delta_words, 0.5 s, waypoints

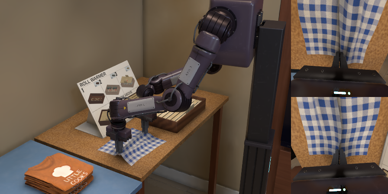R -5 971 1755, 0 100 0, -83 0 55, 2. L -123 975 1573, 0 100 0, 84 0 -55, 2. Base. Camera 1002, 0 41 91, 100 0 0

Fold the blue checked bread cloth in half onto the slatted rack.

R right 0 tipaway 0 open 1 L up 6 tipaway 0 open 1 B500500500
